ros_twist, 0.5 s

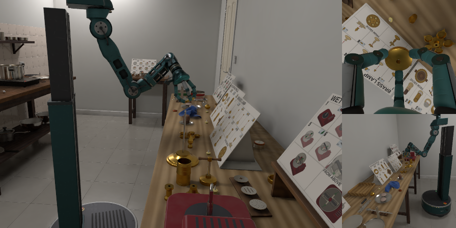R 512 -147 261, 36 -30 -88, 21 95 -24, 48, tips 0 -32 152, 27 15 152, -28 16 152. Base. Camera 29 -1378 535, 29 92 -26, 96 -29 4

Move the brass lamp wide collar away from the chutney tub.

twist: {linear: {x: 0.000, y: 0.001, z: -0.093}, angular: {x: 0.00, y: 0.00, z: 0.00}}
gripper: {position: 0.033}
thumb: {thumb_x: 0.000, thumb_y: 0.000, thumb_z: 0.000}
index: {index_x: 0.000, index_y: 0.000, index_z: 0.000}
middle: {middle_x: 0.000, middle_y: 0.000, middle_z: 0.000}
cmd_vel: {linear: {x: 0.000, y: 0.000}, angular: {z: 0.000}}
